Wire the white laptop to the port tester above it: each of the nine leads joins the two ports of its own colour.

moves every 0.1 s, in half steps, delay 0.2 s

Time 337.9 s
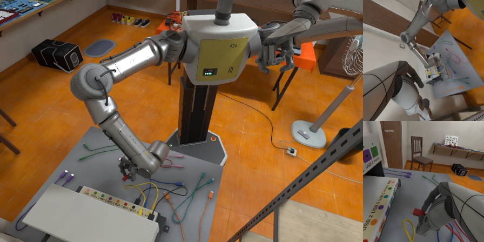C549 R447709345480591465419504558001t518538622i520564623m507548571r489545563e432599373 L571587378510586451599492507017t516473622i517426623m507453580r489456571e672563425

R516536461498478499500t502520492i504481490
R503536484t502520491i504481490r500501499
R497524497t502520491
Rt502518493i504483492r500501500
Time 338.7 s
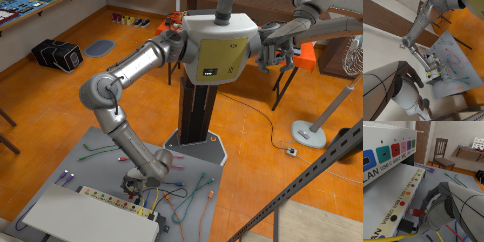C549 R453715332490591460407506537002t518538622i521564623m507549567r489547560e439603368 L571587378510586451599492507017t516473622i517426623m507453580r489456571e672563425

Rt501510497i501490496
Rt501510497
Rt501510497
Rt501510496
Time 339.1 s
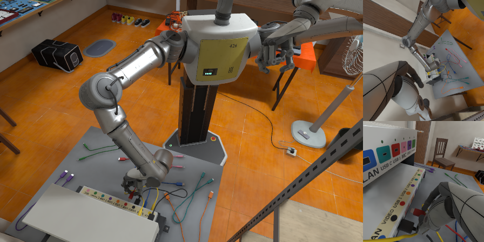C549 R453716332490591461407506537002t518538622i519565623m507548567r489547560e439603368 L571587378510586451599492507017t516473622i517426623m507453580r489456571e672563425

R500498500t501511496
R495498496499500497500
R495498491498502495500
R495498491
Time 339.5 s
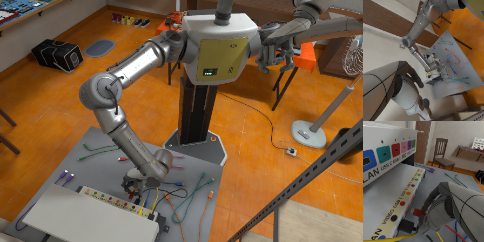C549 R453715332490591461407506537002t518538622i519565624m507548567r489547560e439603368 L571587378510586451599492507017t516473622i517426623m507453580r489456571e672563425

R497498492
hold
R500498496
R498500495t501513495i501487494m500500501
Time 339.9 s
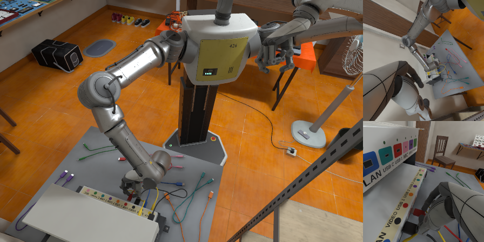C549 R452715330492591460408508538002t518538622i519565624m507548567r489547560e438602369 L571587378510586451599492507017t516473622i517426623m507453580r489456571e672563425

R496500494t501515494i502485493
R498500495t502517493i503483492
Rt502520492i504482490
R498500495t502522491i504480489
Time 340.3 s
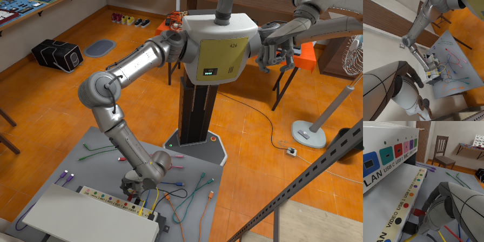C549 R452715330492591460408508538002t518538622i519564623m507548568r489547560e438602369 L571587378510586450599492507017t516473622i517426623m507453580r489456571e672563425

Rt502523490i504479488
Rt502522490
Rt502522490
Rt503522490
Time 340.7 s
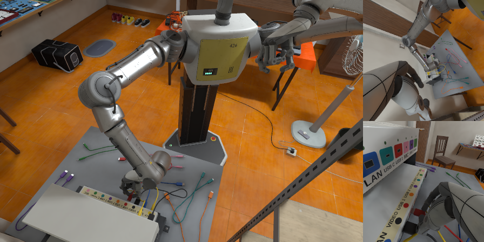C549 R452715330492591460408508538001t518539622i520565623m507548568r489547560e438603369 L571587378510586450599492507017t516473622i517426623m507453580r489456571e672563425

Rt502522491
Rt502522491
Rt502522491
Rt502522490
R500500500t502522490
R503500508t502521491
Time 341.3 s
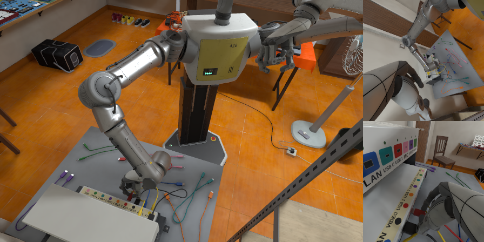C549 R452715330491591460408508538001t518539622i521565623m507548568r489547560e438603369 L571587378510586450599492507017t516473622i517426623m507453580r489456571e672563425

R505498513t502521491
R505498513t502520491i502480489
R504496511t502518493i501482491m500500499
Rt501513495i501487494r500500499
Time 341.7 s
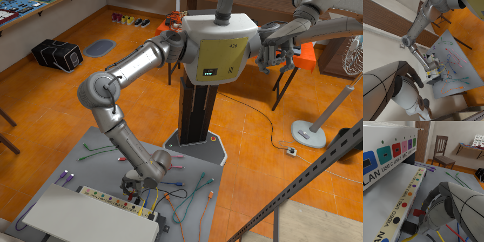C549 R453716331492591460408508538001t518539622i521564624m507548568r489547560e438602369 L571587378510586451599492507017t516473622i517426623m507453580r489456571e672563425

Rt501510497i502490496
Rt501510496
Rt501510496
hold
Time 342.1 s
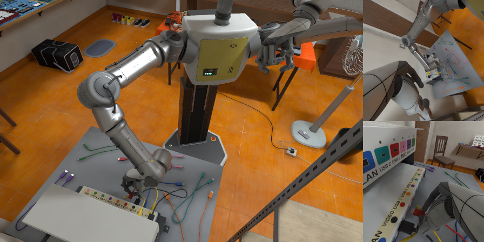C549 R453715332492591460408508538002t518538623i519565624m507548567r489547559e438602369 L571587378510586450599492507017t516473622i517426623m507453580r489456571e672563425

R501498503
hold
R500498500500498500500t501511496i502489495r500500501
R498500495
R497500492500498500500
R497500492500498500500
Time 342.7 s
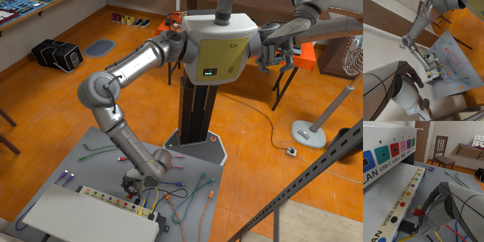C549 R453715332492591460408508538002t518538622i519565624m507548567r489547559e438602369 L571587378510586451599492507017t516473622i517426623m507453580r489456571e672563425

R498498495
R497498497
R498500495
R498500495t501513495i502487494m500500501
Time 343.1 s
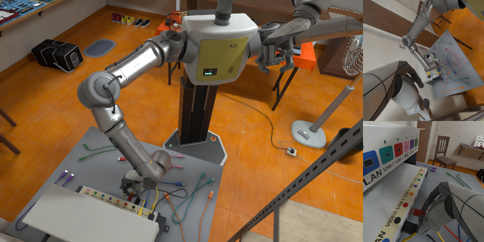C549 R452716330492591460407508537002t518538622i519565624m507548567r489547560e438602369 L571587378510586451599492507017t516473622i517426623m507453580r489456571e672563425

R499500493t501515494i502485493
Rt502518493i503483491
R498500495t502520492i503481490
Rt502521491i503479488
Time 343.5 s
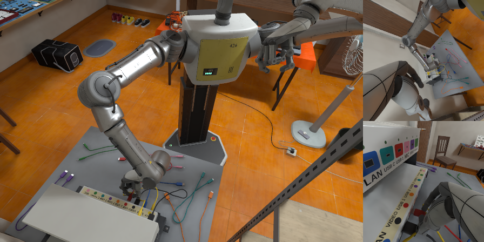C549 R452716330492591460407508537002t518538622i519565624m507548568r489547560e438603369 L571587379510586450599492507017t516473622i517426623m507453580r489456571e672563425

Rt502522490i499479488
Rt502523489
Rt503523489i501478487
Rt503523489
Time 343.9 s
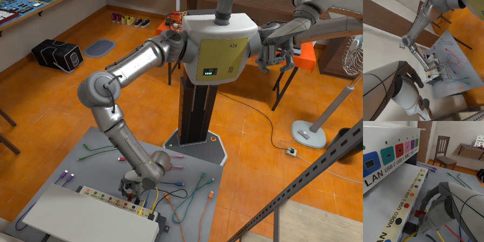C549 R452716329492591460407508536001t518539623i522564624m507548568r489547560e438602369 L571587378510586451599492507017t516473622i517426623m507453580r489456571e672563425

Rt503523489
Rt503523490
R500498500t503523490
R497492507t503523489
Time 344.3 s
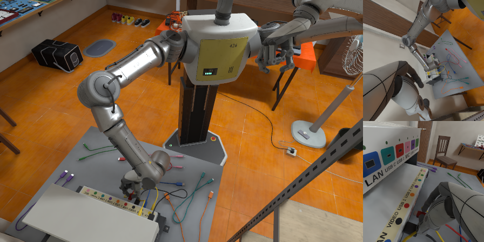C549 R452716329493591460407508536001t518540622i518565625m507548568r489547560e438602369 L571587378510586450599492507017t516473622i517426623m507453580r489456571e672563425

R493486519t503523489i505476486
R492480532500504500500t503522489i505477486
R490484542499510502500t502517493i504482491m500500499e496488505
R486498551500520504500t501511496i502487494r500500499
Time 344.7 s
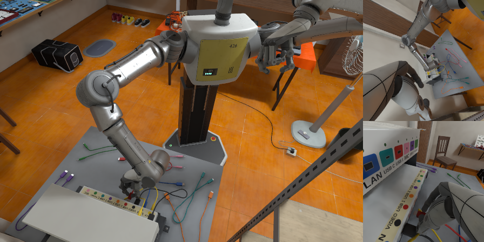C549 R451714330493591460407508536001t518540623i518565625m507548568r489547560e436601370 L571587378510586451599492507017t516473622i517426623m507453580r489456571e672563425

R480510557499532506500t501511496
R478520562499538506500t501511496
R476524562501538507500t501512495
R480528559502532505500t501512495r500500501
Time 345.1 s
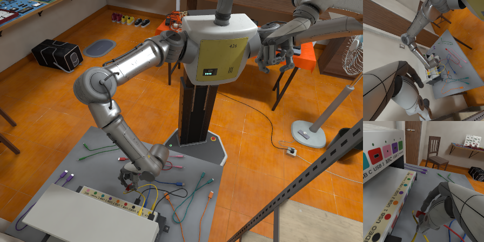C549 R448714340485591461413507548001t518539623i519564625m507548567r489547560e435601371 L571587378510586450599492507017t516473622i517426623m507453580r489456571e672563425

R482532553500526504500t501513494
R490538546t501512495
R494538537502506501500t501512495m500500501
R498530523t501512495
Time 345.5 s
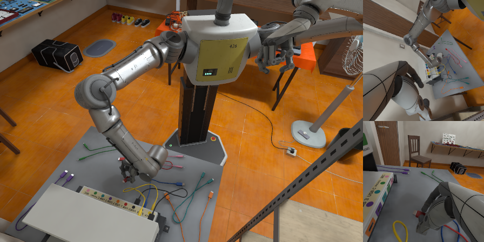C549 R443720352473590466426503567001t518539624i518564625m507548567r489547560e433607371 L571587378510586451599492507017t516473622i517426623m507453580r489456571e672563425

R499520511500500500500t501512495
hold
R501502503t501513494
R501502503t502516493i503486493
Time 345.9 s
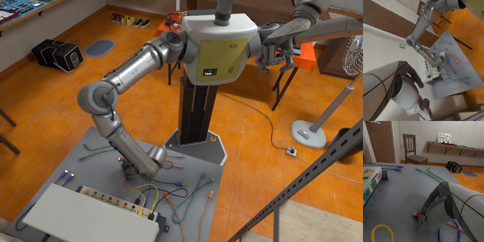C549 R442726357471590467428503569001t518539624i518564625m507548568r489547560e434612371 L571587378510586451599492507017t516473622i517426623m507453580r489456571e672563425

Rt502518492i503484492
Rt502512495i502489495
R501500503t500503499i500497499
R501498503t500499500i500501500
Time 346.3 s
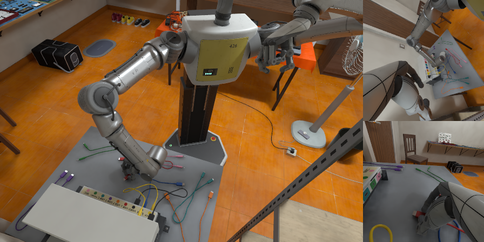C549 R442727357471590467428503569001t518538623i519563624m507548568r489547560e434612371 L571587378510586451599492507017t516473622i517426623m507453580r489456571e672563425

hold
R503498503t500499500i500502500
R508498510t500498500
R513502515t499496500i499504500
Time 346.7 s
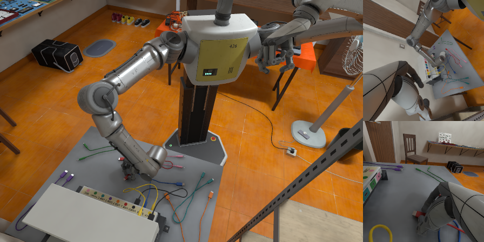C549 R442727357472590467428503569002t517537623i519564624m507548568r489547560e434612371 L571587378510586451599492507017t516473622i517426623m507453580r489456571e672563425

R510508511t499493499i499507499m500499504r500498504
R504512506m500499506r500499505
R501508503i500503500m500500506r500499506
Rt500499500i500501501m500500507r500499506
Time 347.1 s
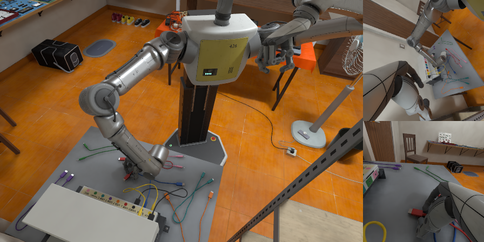C549 R444728359472590467428503569011t517532623i518570624m507548570r489545563e435613371 L571587378510586451599492507017t516473622i517426623m507453580r489456571e672563425

Rm500500506r500499505
Rr500499504
Ri499501501m500500502r500499502
hold
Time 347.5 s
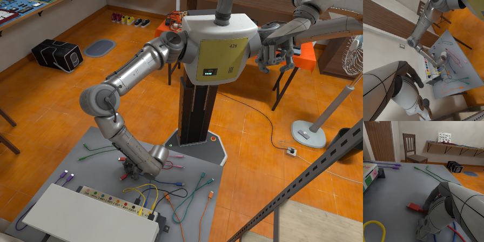C549 R444728359472590467428503569011t516531622i518570623m507547579r489544570e435614370 L571587378510586450599492507017t516473622i517426623m507453580r489456571e672563425

R499500502500502500500
R497498503500508500500i499502502
R492494503500512500500
R489490504500516500500
R488488503500516500500
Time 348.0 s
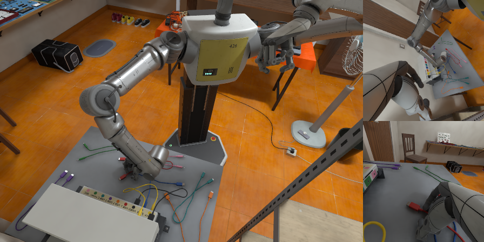C549 R443728359471590467429503571011t516531622i518570623m507547580r489543571e435614371 L571587378510586451599492507017t516473622i517426623m507453580r489456571e672563425

R489488504498516499500i500500499
R492488503498512499500i500499499
R497492503500508500500
R499496502
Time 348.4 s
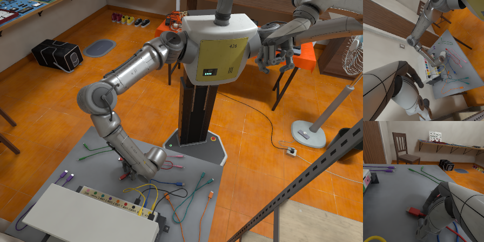C549 R441727360468590471437503578013t516530622i517572625m507547580r489543571e432613372 L571587378510586451599492507017t516473622i517426623m507453580r489456571e672563425

hold
hold
R494502495
R485506489
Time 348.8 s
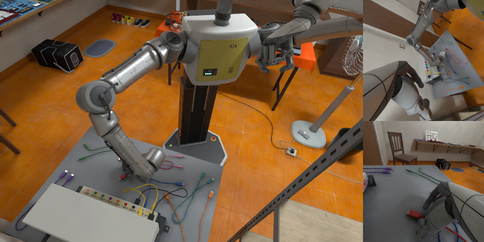C549 R440726360467590472440503580012t516530622i518571624m507547580r489543571e432613373 L571587378510586451599492507017t516473622i517426623m507453580r489456571e672563425

R486510492
R495514498
Re510508493
hold
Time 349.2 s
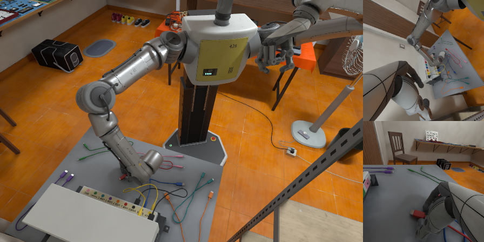C549 R438728358467590472440503580012t516530622i518571624m507547580r489543571e431613373 L571587378510586451599492507017t516473622i517426623m507453580r489456571e672563425

R502502501
hold
Rt500502500i500499501
Rt501505500i501496501
hold
Rt501505500i500495500
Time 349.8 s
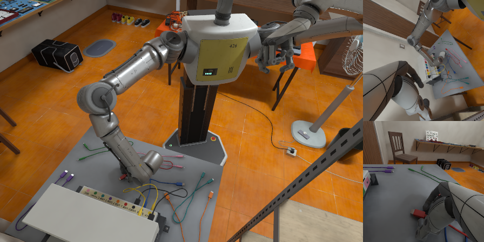C549 R438728358466590472440503580012t516531622i518571623m507547580r489543571e432614372 L571587378510586451599492507017t516473622i517426623m507453580r489456571e672563425

Rt501505500i500495500
Rt501505500
Rt500504499i500497499
Rt501511495i502489494m500500497r500500497
